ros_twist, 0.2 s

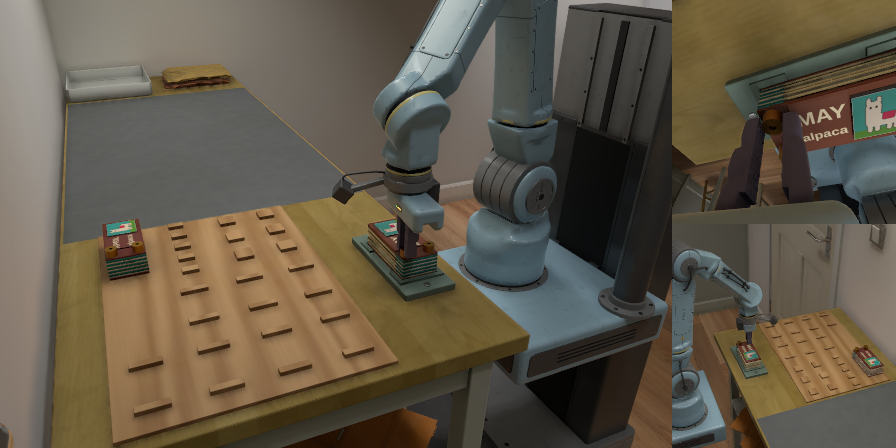R 345 111 846, 0 0 -100, -11 -99 0, 16. Camera 714 749 1247, -34 -83 -45, -92 38 -1

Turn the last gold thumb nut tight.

twist: {linear: {x: 0.000, y: 0.000, z: 0.000}, angular: {x: 0.00, y: 0.00, z: 0.00}}
gripper: {position: 0.000}
